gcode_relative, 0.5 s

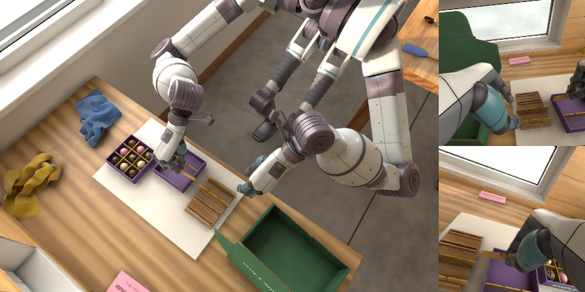R 789 -27 102, 6 23 -97, 99 -10 4, 0, tips 21 46 153, 26 62 154, 9 55 79. L 704 181 180, 9 -42 -90, -97 -24 1, 18, tips 21 -31 153, 23 -84 155, 9 -54 93. Base. Camera 1008 335 1038, -35 -29 -89, -65 76 0

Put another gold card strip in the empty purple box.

T1 G91 G1 X-3.4 Y-21.6 Z-11.5 A0.1 B-0.1 C0.5 S0.0
T1 M100 (index) 0.1 1.2 0.3
T1 M100 (middle) 0.0 0.9 -0.9
T2 G91 G1 X50.7 Y-31.9 Z-69.5 A-0.4 B0.0 C-0.2 S17.4
